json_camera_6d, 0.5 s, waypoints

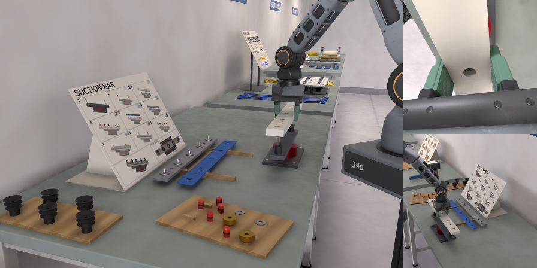R 277 -58 1246, 0 96 26, -94 -9 34, 48. Base. Camera 416, 0 -96 -27
{"arm": {"position": [0.277, -0.058, 1.246], "rotation": [-0.353, 0.246, -0.903, -0.936, -0.092, 0.341], "gripper": 0.048}, "base": [0.000, 0.000, 0.000]}

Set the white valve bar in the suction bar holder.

{"arm": {"position": [0.277, -0.048, 1.249], "rotation": [-0.353, 0.246, -0.903, -0.936, -0.092, 0.340], "gripper": 0.038}, "base": [0.000, 0.000, 0.000]}
